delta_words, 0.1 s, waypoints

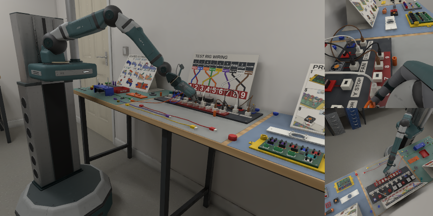R 185 245 1045, 50 69 52, 53 24 -82, 0, tips 9 37 125, 17 55 126, 6 45 63. Base. Camera 297, 1 27 96, 100 -3 0

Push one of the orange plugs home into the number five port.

R right 3 down 12 away 4 tipleft 1t509538481i505467482m500500500 B500500499
